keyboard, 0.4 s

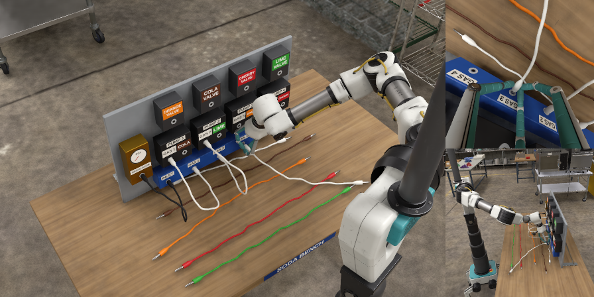R 68 1422 1344, -21 93 29, -81 1 -59, 11, tips 0 -20 198, 6 6 198, -6 5 198. Base. Camera 1492, -1 73 69, 100 1 0

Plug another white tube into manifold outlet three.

> d5 s6 i13 e1 j10 x3
